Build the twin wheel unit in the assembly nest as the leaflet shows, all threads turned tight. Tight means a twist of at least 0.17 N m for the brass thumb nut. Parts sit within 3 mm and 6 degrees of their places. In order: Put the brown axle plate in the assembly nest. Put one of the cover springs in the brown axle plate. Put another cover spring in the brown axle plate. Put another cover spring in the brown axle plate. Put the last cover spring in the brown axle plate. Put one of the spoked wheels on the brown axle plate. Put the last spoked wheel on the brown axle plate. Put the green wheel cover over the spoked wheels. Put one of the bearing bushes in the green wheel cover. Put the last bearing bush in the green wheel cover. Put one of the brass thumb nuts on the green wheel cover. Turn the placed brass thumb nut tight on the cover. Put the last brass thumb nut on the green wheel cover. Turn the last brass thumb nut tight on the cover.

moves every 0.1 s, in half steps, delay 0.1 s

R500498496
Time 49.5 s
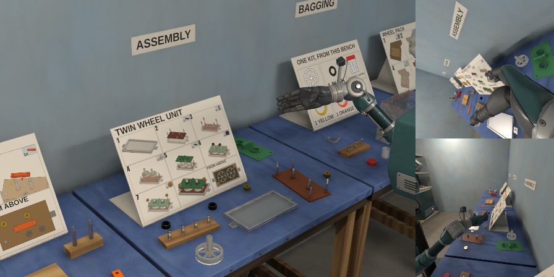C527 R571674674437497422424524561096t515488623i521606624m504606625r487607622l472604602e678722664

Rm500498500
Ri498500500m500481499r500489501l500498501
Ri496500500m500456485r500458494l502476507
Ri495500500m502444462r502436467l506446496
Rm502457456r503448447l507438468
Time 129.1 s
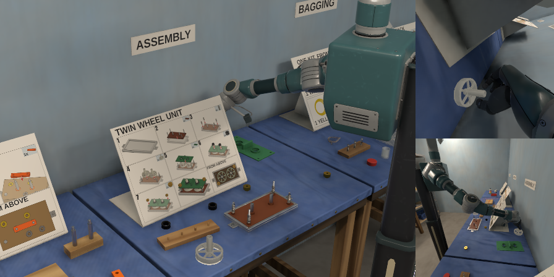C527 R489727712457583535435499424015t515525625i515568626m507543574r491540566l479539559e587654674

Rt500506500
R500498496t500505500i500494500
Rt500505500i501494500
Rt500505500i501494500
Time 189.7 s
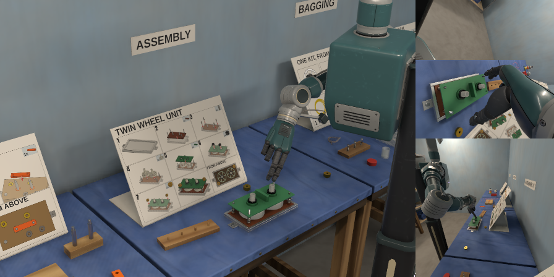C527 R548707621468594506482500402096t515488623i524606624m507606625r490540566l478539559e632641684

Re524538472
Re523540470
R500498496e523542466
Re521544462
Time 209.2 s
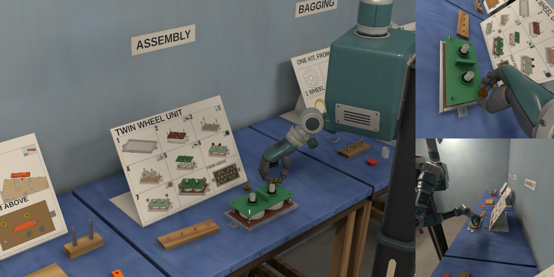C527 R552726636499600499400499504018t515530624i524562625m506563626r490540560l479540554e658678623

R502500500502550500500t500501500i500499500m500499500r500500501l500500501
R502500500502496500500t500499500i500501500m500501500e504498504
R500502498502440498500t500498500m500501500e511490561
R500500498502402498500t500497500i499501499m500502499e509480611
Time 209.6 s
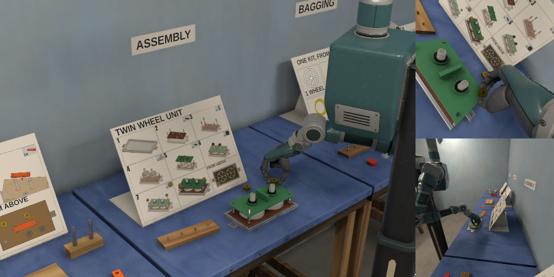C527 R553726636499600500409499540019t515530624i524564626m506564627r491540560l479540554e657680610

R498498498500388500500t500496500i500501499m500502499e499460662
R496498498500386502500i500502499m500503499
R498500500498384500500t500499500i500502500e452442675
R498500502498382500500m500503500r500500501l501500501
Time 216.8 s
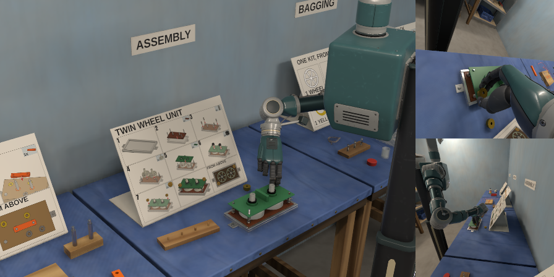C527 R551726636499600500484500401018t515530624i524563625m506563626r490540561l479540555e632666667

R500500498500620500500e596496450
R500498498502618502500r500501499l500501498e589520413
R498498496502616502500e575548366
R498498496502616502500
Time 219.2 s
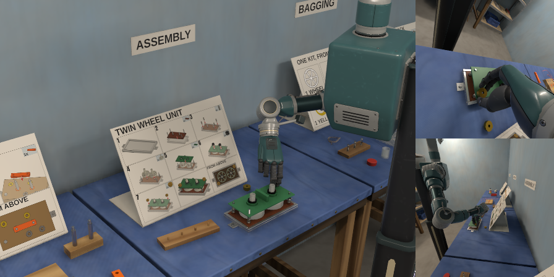C527 R551726636498600500495500400019t514530625i524564626m506564626r490540566l479539560e629666668

R502500498500618500500t503508498i499494499m500494498r500500497
R500500498500620500500i499495499r500500497l501501498e593504437
R500500496502618502500l500500498e583532396
R500500494502616502500r500500497l500500498e567560345
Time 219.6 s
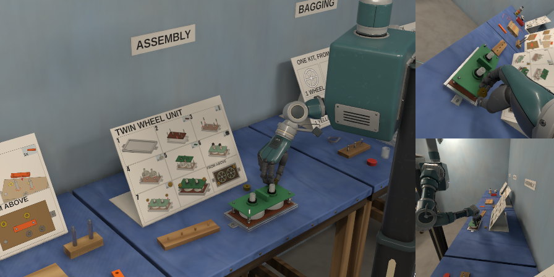C527 R552726636499600500421499439018t514530624i524563626m507563625r490540562l479539556e649664660

R500500496502614500500t502509498r500500497l500500498
R502500496502614498500e513560320
R504500498502604498500t502507498i500497499m500496499r500501499e495536369
R502500498502564500500t501502500i500499500m500498500r500500501e493516433
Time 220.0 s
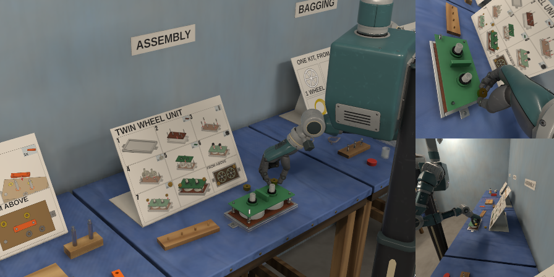C527 R552726636499600500402499519018t514530624i524563626m507563626r490540559l479540554e658677625

R502500498502514500500t500499500i499500500m500500499l500500501
R500502498500458500500t500498500i499501500m500501499e509488541
R498502498500416500500t500497500i500501499m500501499e509476589
R496500496500396500500t500496500i500501499m500502500e498452652
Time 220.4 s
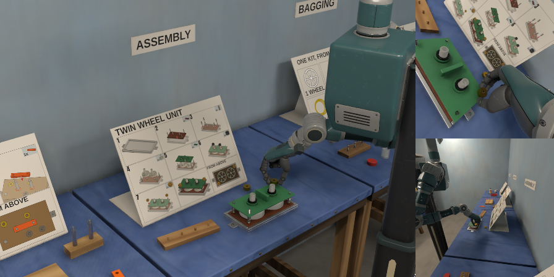C527 R553727636499600500405499532020t514529625i524565626m507564626r490540560l478540554e659678621

R498498498500390500500t500496500i500503500m500504500
R500498502500388500500e451420679
R500500504500386500500r500500501l500500501e431442633
R498498500498384500500i500501500r500500502l501499502
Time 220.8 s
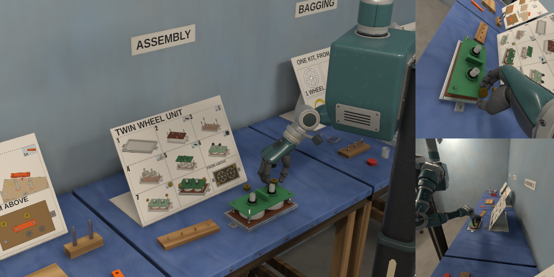C527 R552726636499600501411499455028t514525625i524568626m507568625r490540560l478540554e653666655

R498496498498382500500t501502500i500498500m500499500r500500506l501499505
R498496496498380500500t501506500i500494500m500495500e401516530
R498498496498380500500l500500503
R498496498498410500500t500505500i500494500m500494500
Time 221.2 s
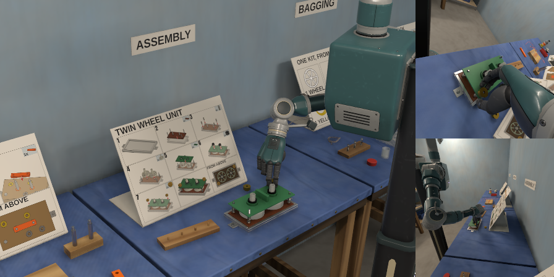C527 R552726636498600501476500403025t515526624i524566626m507567625r490540565l479539559e634664668

R498496498498456500500t500499500i500498500m500497500
Rt500504499i499496499m499498499r500500499
Rt500506498r500500497l500500498
Rt500508499i499496499m500498499l501500497
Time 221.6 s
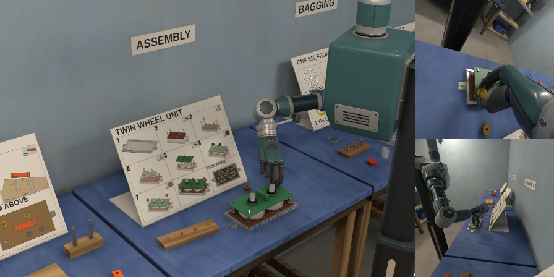C527 R551726636498600499517500401020t515528625i524563626m507563626r490540566l479539560e624666669

R500500498500530500500t501507499i500496499r500500497
R498498496500578500500t501506499m500497499r500500497l501501497
R500498496500610500500
R500500496500618500500t501506498r500501498
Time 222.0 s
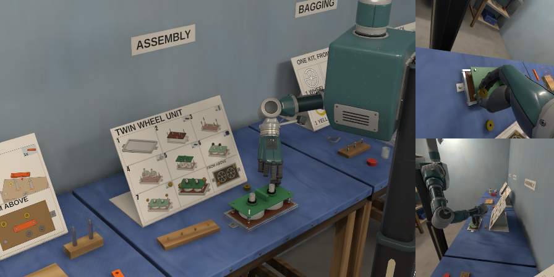C527 R551726636498600500490499400018t515530625i524562626m507564626r490540562l479539556e630664669

R500500498500618500500t502507498i499495499m500496499r500501498l500501498e595488462
R500498498502616500500t502508498e590508435
R500498496502612502500i499495498r499501498e579536398
R498498496502610502500l500501498
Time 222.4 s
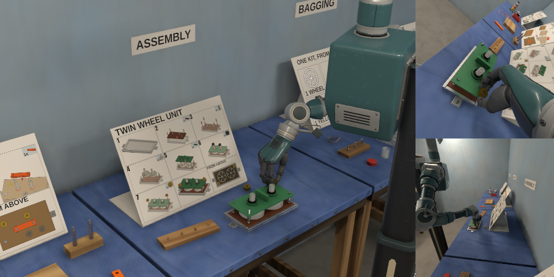C527 R552726636499600500418499443018t514530624i524562626m506564626r491541560l479540554e650663661

R500500498502610500500r499501498
R502500500502610498500e514562327
R502500500502600500500t501505499i499497499m500497499e496538375
R500500500502558500500t500501500i500499500m500499500r500500501l500500501
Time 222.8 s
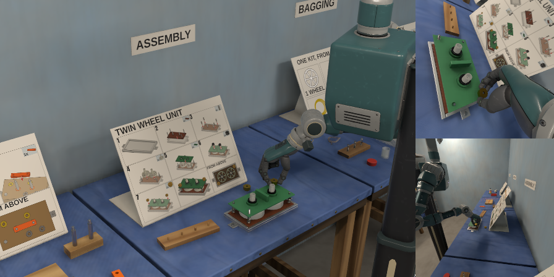C527 R552726636499600499402499521018t514530624i524562625m506564626r490542558l478541552e659677627

R500500500502508500500t500499500i500501500m500501500
R500500500502452498500t500498500i500501500m500501500e508484549
R498500500502412498500t500498500i500502500m500502500e508468601
R496498498500396500500t500497500i500502500m500503500e493444658
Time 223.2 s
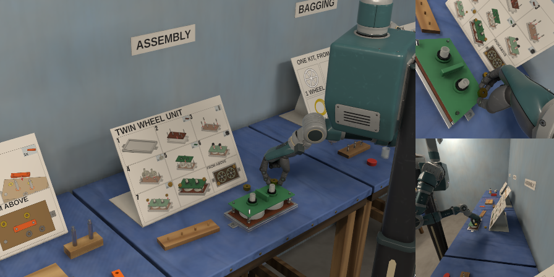C527 R552726636499600500405499530021t514529625i525564626m506565626r490542559l478541553e659677624

R498500498500392500500t500496500i500504500m500504500
R500500500500390500500t500497500r500499501e446418670
R500500502498388500500t500499500r500500502l500500502e430442623
R500498500498386500500t501500500i499501500r500500504l501497503
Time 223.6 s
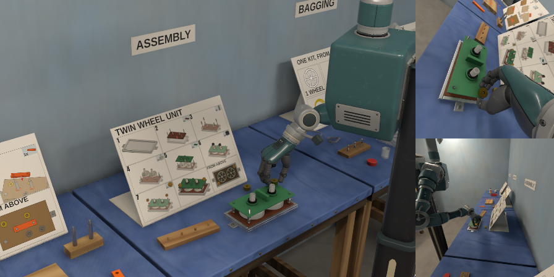C527 R552726636499600502411500454028t514525625i525568626m506569626r490541559l478541553e652664658

R500496498498384500500t501502500i499498500m500498500r500499505l500498505
R498496496498382500500t501507500i499493500m500493499r500499505l501498505
R498498496498380500500t500506500
R498498496498410500500t500506500i500493500m500494500r500500502
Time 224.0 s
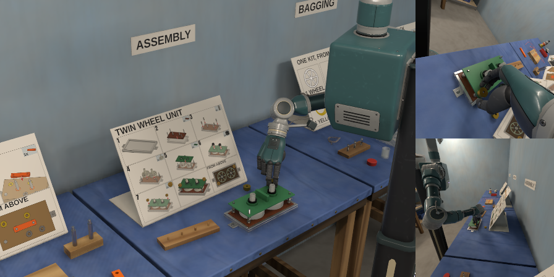C527 R551726636498600501487500401022t515528625i524565626m506565626r490540565l478539559e628663671

Rt500501499i500497499m500499499
R502498496500522498500t500506498i499495498m500498499r500500499l500501499
R504500498500576498500t500509497i499495498r500500497l501500497
R502500498500606500500t501509498m500497499e593482486
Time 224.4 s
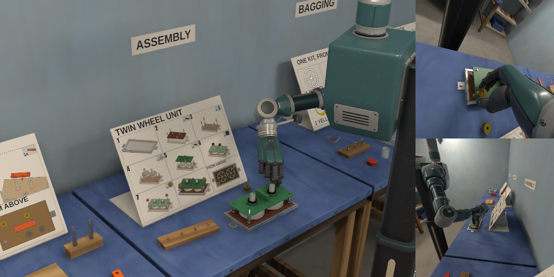C527 R551726636498600500507500400019t515529625i524563626m506563625r490540566l479539560e626664671

R502498498500616500500r500500497l501500497
R502498498500616500500t503507499r500500497l500500497e593484469
R502500498500612502500
R500500496502610502500i499494498m500495498r500500497l500500498e578532410
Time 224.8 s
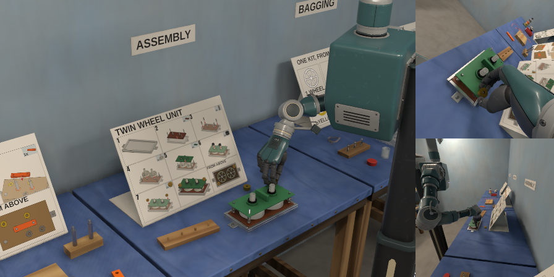C527 R552726636499600500432500427018t514531624i524563626m507564626r490540562l479539556e645660667

R498500494502608502500e568568357
R500500494502610500500
R504500496502610498500t503507498i499495499r500501498l500501499e522568327
R504500498502604498500t502506498i499496499m500497499r500501499e500544374
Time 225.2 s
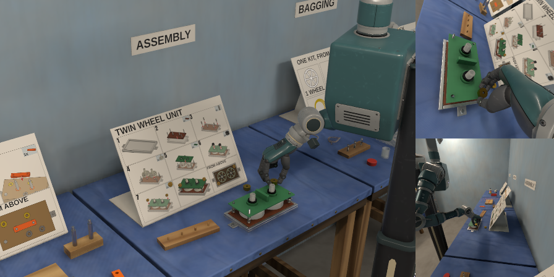C527 R552727636499600500400499498018t514530625i524563625m507563625r490540559l479539554e658672639

R502500500502564500500t501501500i500498500m500498500e495522437
R500500500502514500500t499499501i500499500m500499500r500499501l500499501e501504488
R500500500500458500500t499498500i500500499m500501499e509484539
R500500498500414500500t499498500i499501499m500502499e508464593
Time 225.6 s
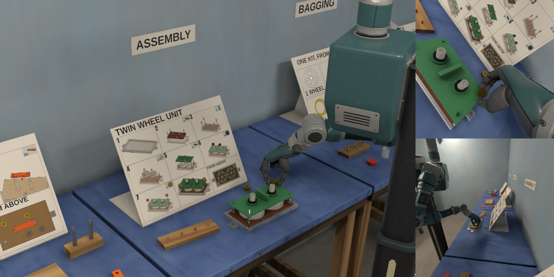C527 R553727636499600500408499539020t515529625i525564626m507564626r490540559l478539553e659677627

R498500496500394500500t500497500i499502500m500503500e494438654
R496498498500392500500t500496500i500503500m500504500
R498498502500394500500e442414670
R500500502500394500500m500501500r500500502l501500502e430438621
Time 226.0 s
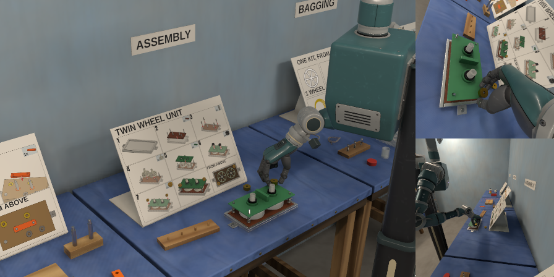C527 R552727636499600501403499474025t514527625i524567626m507567625r490540559l478539554e656666652

R500498500498390500500i500501500
R500498498498386500500
R498498496498382500500t501506500i499494500m500496500r500501505l500500504
R498496494498380500500m500495500
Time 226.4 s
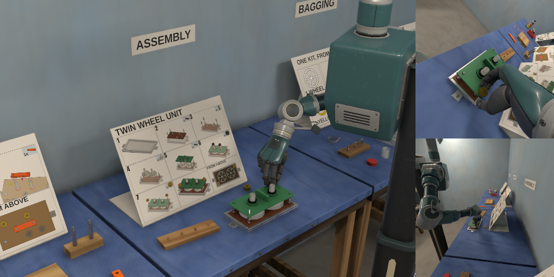C527 R552727637499600501452501412029t514525625i524569626m507569625r490540561l479539556e639659670

R498496496498402500500t501506500i500494500
R498498498498448500500t500505500i500498500m499500500
R500498498t500504499i500497499m499499500
Rt500507498i499495498m500497499r500500497l501501498
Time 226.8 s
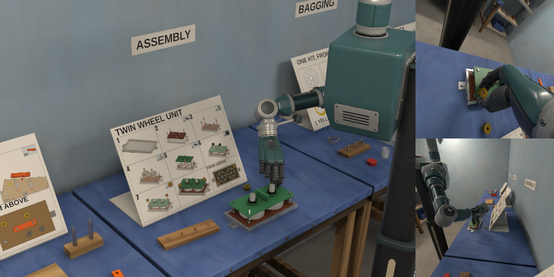C527 R551727636498600500515500401020t515530625i524564626m507565625r490541566l479539559e623662672

hold
R498498496500522498500i499495499m500496499l501500497
R498498494500568500500r500500497l500500498
R500498494500604500500l500500498e591482487
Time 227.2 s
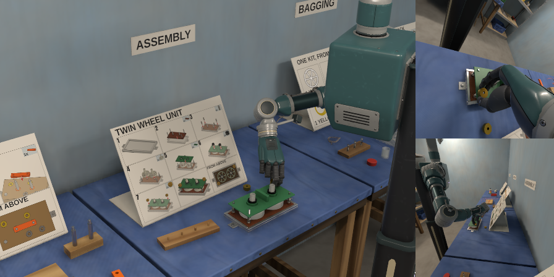C527 R551726636499600500503500400018t515530625i524563626m506564625r490541563l479539557e628662672

R500498496500616500500m500498499r500501497l500501498
R500500498500614500500t502508498
R500500498500610502500t502509498m500497499l500501498e583494463
R498498496502606502500i499495499m500496499r499501498
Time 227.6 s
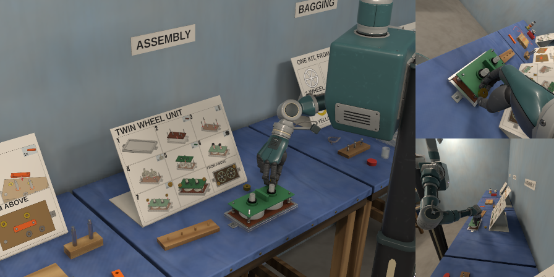C527 R552726636499600500435499424018t514530624i524562626m506564625r490541560l479540555e643658669

R498498494502604502500t502508498l500501498e572558383
R498498496502606502500
R502500498502608500500r500501499e535582310
R502500500502608498500m500497499e507562340
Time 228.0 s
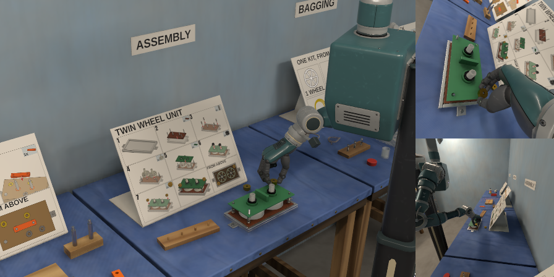C527 R552726636498600499400498492018t514530625i524562626m506564625r490542558l478541553e658669646

R502500500502578498500t501504499i500498499m500499499e493534409
Rt500499500i500499500m500499500r500499500
R500500500502478498500t500498500i500501500m500501500e504492520
R500500500502428498500t500498500i499501500m500501500e508474569
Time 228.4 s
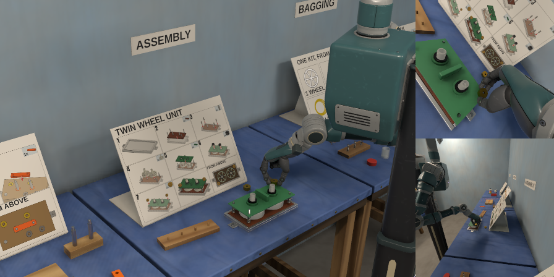C527 R552727636499600500410499543020t514529625i524563626m506565626r490542558l478541552e659677626

R498500498500400500500t500497500i499502500m500502500e499448632
R496500496500392500500t500496500i500502500m500503500
R498500500500392500500i500505499m500504500r500500503l500498502e449410678
R500500504500394500500i500504499m500502500r500500504l500498503
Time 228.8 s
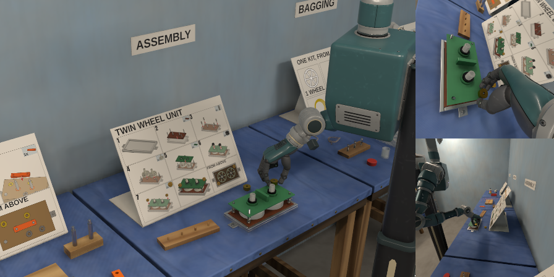C527 R552726635499600501402499482024t514526625i523565626m506567626r490542558l478541552e657668649

R500498502498396500500r500499503l500499503e428456590
R500498500498392500500t501500500i500501500r500500502
R500498494498384500500t501504500i500498500m500497500r500499505l501499505
R500498496498380500500t501506500i500495500m500494500l501499504
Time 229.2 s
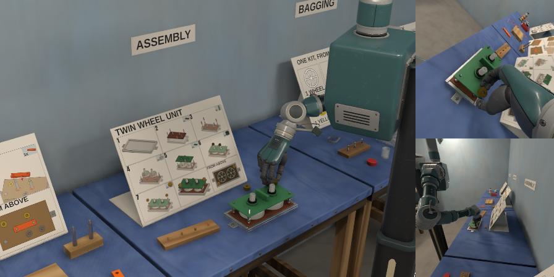C527 R552727636498600501443500418029t514525625i523569625m506569626r490541562l478540555e641658670

R500498496498386500500
R498496498498426500500t500505500i500495500m500494500
R500496496500476498500t499500500i500495500m500499499
R502498496500538498500t500503499i500499500m500498499
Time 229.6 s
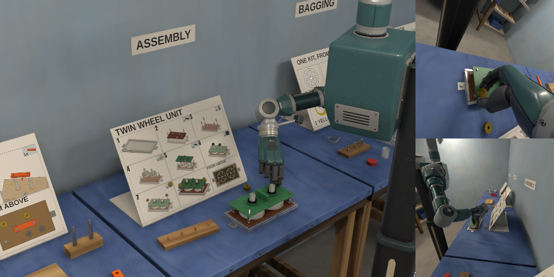C527 R551726636498600500513500401020t515529625i524565626m506563626r490540566l479539559e624662672

R502500498500586500500t500507498i500498499m500497498r500500498l500501499
R502500500500610500500t501510498m500496499r500500497l501500497
R502500498500618500500t502509498i499497499m500495499e596476482
R502500498500612502500i499496499m500494498r500500497l501500497
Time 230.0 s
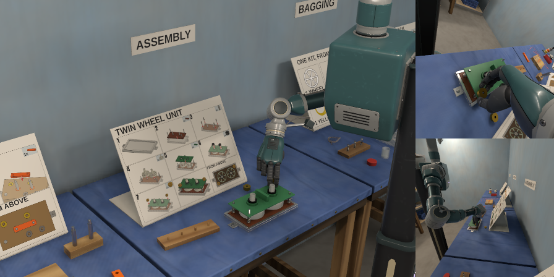C527 R551726636499600500463500407019t514530624i524564625m506563625r490540565l479539558e636659672

R502500496500604502500t502507498r500500497e578504452
R500500494500602500500l500500498
R498500494500604500500r500500497l500500498e567572363
R500500494502608500500e553588320
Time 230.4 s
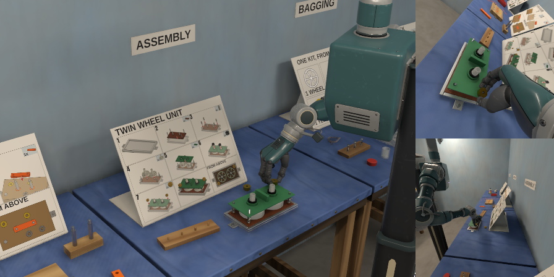C527 R552727636499600500408499462018t515530624i524564625m507563625r490540561l479539555e652661661

R504502496502612498500e526572332
R504500498502600498500t502506499i500498500m500497499l500501499e501552368
R502500498502558500500t501501500i500499500m500498500l500500501e496528427
R502500498502508500500t500499500i500500499m500500499r500500501l500500501e501504486
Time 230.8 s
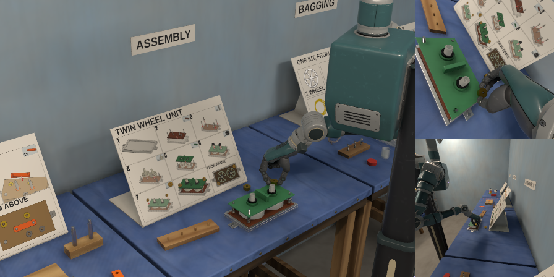C527 R552727636499600499407499537018t515530624i524564626m507563626r490540559l479539554e659676628

R502502498502452498500t500498500i500501499m500500499e509482541
R500502498502412498500t500497500i499501500m500501500e504462597
R496500496500394500500t500496500i499501500m500502500e485434657
R496498496498392500500t500496500i499502500m500503500
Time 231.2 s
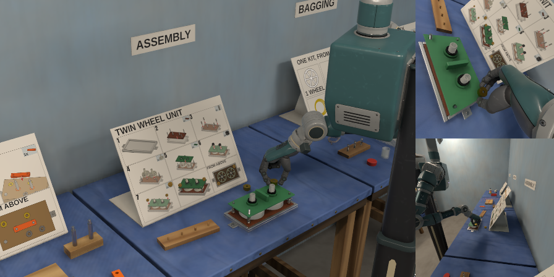C527 R553727636499600501401499512022t515528624i524566625m507565625r490540560l478539554e659673635

R500498502500394500500i500502500e439412662
R502500504500396500500m500502500
R500498500498394500500r500500502l500500502e426474566
R500498498498388500500l501499502
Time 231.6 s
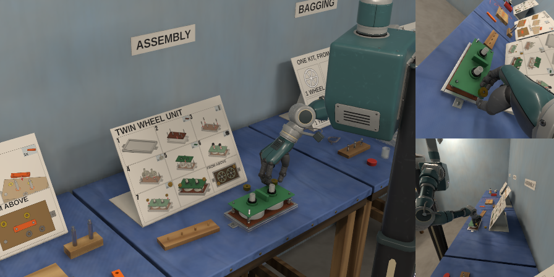C527 R552727636499600501421500438028t515525624i523568625m507568625r490540560l478539555e647658667

R498498494498382500500t500506500i500495500m500494500r500500505l500500505
R498498496498380500500
R498498498498402500500i500494500m500494500l500500503
R498496498498448500500t500505500i500494500m500500499
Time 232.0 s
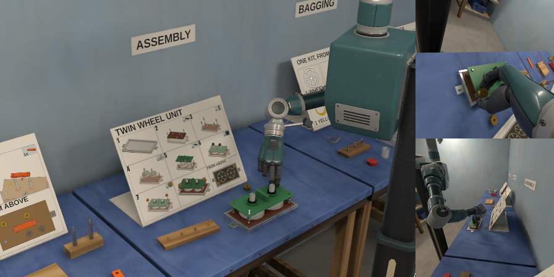C527 R552727636498600501494500400021t515528625i523565626m507565626r490540565l478539559e628661672

Rt500502499i500498499m500497499
Rt500506498i499497498m500496498r500500499l500500498
Rt501507497m500495498r500500497l501500497
Rt501508498i500497499
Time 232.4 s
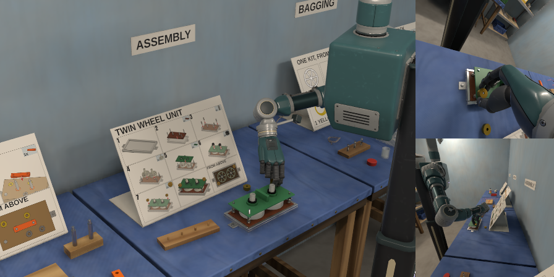C527 R552727636498600499516500401019t515529624i524563625m507564626r490540565l479539560e623662672

R500500496500522500500t501511497i500495499m499494498r500500497l501501497
R500498496500568500500t501512497r500500497
R500498496500604500500i499495499l501500498
R500498496500616500500t502512497r500500497l500500498
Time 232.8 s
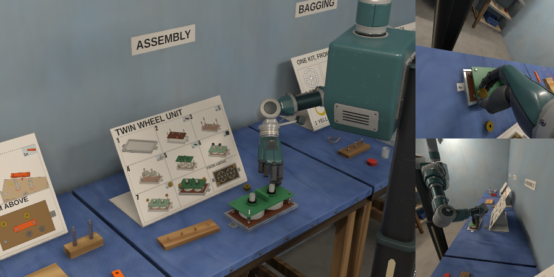C527 R551727636498600500494499400017t515530624i524562625m506563625r490540562l479540556e628661672

R500498498500614500500m500494498l500500498e588478481
R500498498500608500500r500501497l500500498
R498498496502602502500l500501498e573518440
R498498496502602502500e573554392
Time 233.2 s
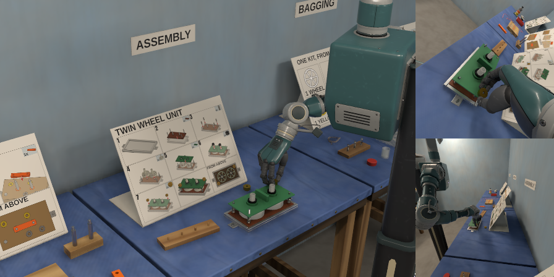C527 R552727636499600500422499438017t515530624i524562625m506563625r491540559l479540553e646657668

R498498496500608502500r499501499
R500500498502610500500e541588315
R502500498502610498500t502511497l500501499e511574320
R502498500502582498500t501505499i500498499m500497499
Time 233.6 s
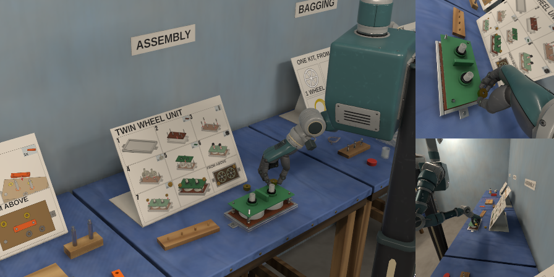C527 R552727636498600499401498510017t515530624i524562625m506563625r490541557l479541552e659672639

Rt500499500i499500500m500499500r501500500l500499500
R502500500502480498500i500501500m500501500l500499501e507494517
R500500500502430500500t501498500i500502500m500501500e510476573
R498500498502400500500t501498500i500502500m500502499e501452633
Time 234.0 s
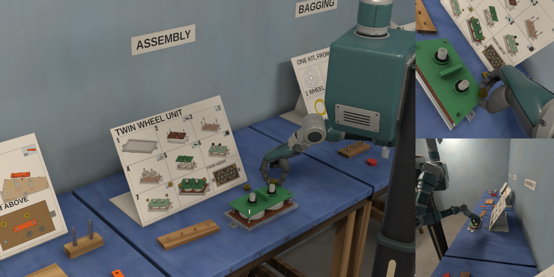C527 R552727636499600500407499538020t514529624i524563625m506564626r491541557l478540552e658677624

R496498498500392500500t500496500i500503500m500503500
R498500500500392500500e451412683
R500500504500392500500t500499500m500503500r500499501e436428641
R500500502498392500500i500501500m500501500r500498503l500500502
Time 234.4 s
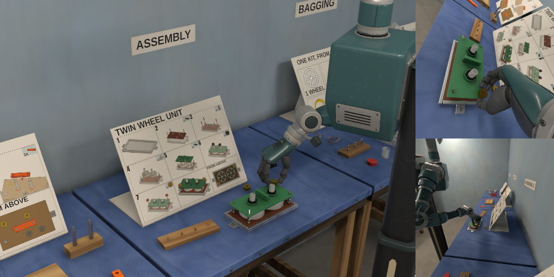C527 R552727636499600501407499463026t515525624i524567625m506567626r491541557l478540552e653664656

R500498498498388500500i500501500r499499506l501498503e419488556
R500496496498384500500t500503500i500497500m500497500r499500508l501499507
R500498496498380500500t500505500i500495500m500494500
R498498498498388500500i500495500
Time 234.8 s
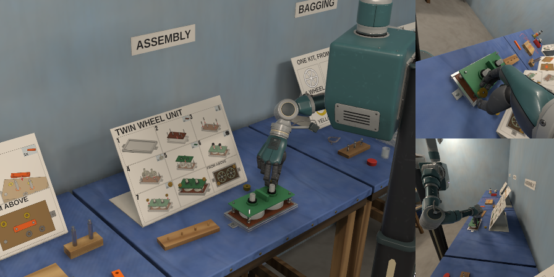C527 R552727636498600501463500407026t515526624i524567625m506568626r490540563l479539556e636661670

R498498498498430500500t500505500i500494500m500494500
R500498496500480500500t500502499i499498499m500499499
R502498496500528500500t501506498i499496498m500498498r500500498l500500499
R502498498500562498500t501511497i499495498m500497498r500500497l500500497
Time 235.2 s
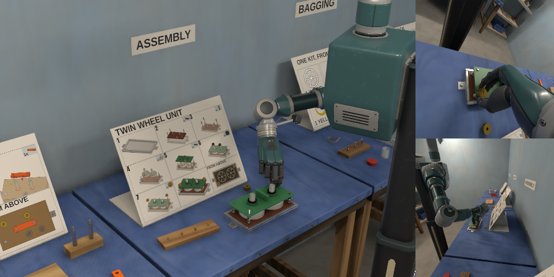C527 R551727636498600500514500401019t515529625i524563626m506563626r490540566l479539560e624663671

R502498498500578500500t502512497m500496498l501500497
R500498498500582500500m500495498r500500497
R500498498500584500500t505510497i499494498r500500497l501501498
R500498498500578500500t504508498i499495499m500496499r500500498l500500498
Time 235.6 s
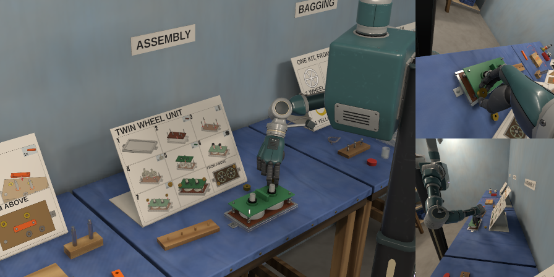C527 R551727636499600500463499407018t512530624i524563625m506563625r490540563l479539557e636660670

R500498496500546502500t501502500i499499500m500499500r500500501l500499500
R500498498500508502500t499499500i500501500m500501500l500499501
R498500498502468500500t500498500i500502500
R498500498502436500500t500498500i500503500m500502500
